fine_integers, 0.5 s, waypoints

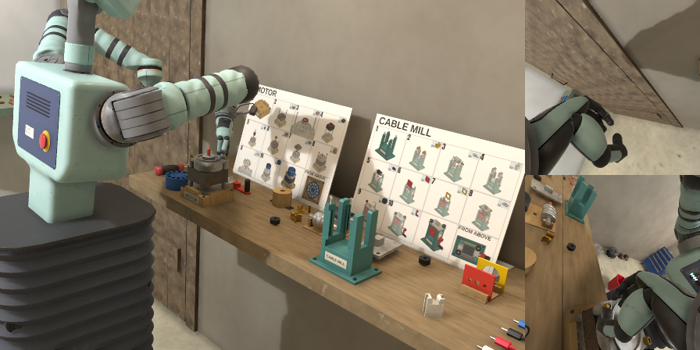R 454 -22 127, 0 0 -100, -75 -66 0, 9, tips 15 24 90, 15 55 91, 5 36 62. L 482 402 153, 0 0 -100, -55 -83 0, 9, tips 15 -24 91, 14 -55 92, 5 -36 62. Base. Camera -533 -1280 612, 64 70 -32, 75 -66 6
45422,-2198,12707,-28598,12924,12,860,1476,2437,9013,1493,5485,9133,510,3627,6207,48243,40179,15271,30071,-9073,-28,859,1450,-2432,9053,1445,-5480,9180,542,-3622,6202,0,0,0

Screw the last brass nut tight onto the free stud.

45448,-2510,13016,-31082,-4761,-30,907,1490,2445,9011,1491,5480,9126,510,3633,6223,48186,40230,15270,30072,-9073,-20,908,1498,-2438,9053,1415,-5467,9167,541,-3618,6187,3,4,0
